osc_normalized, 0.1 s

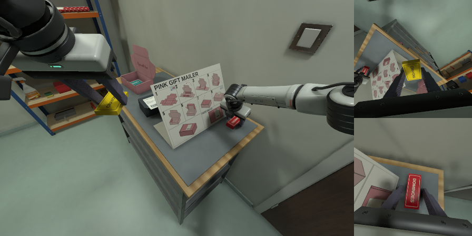R 675 -324 29, 33 -38 -86, -76 -65 0, 67. L 432 171 333, 50 1 -87, 0 100 1, 54. Base. Head 0 42. Camera 154 0 520, 74 0 -67, 0 -100 0

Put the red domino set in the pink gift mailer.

[0.000, 0.000, 0.000, 0.000, 0.000, 0.000, 0.06, 0.000, 0.000, 0.000, 0.000, 0.000, 0.000, 0.26, 0.000, 0.000, 0.000, 0.000, 0.000]
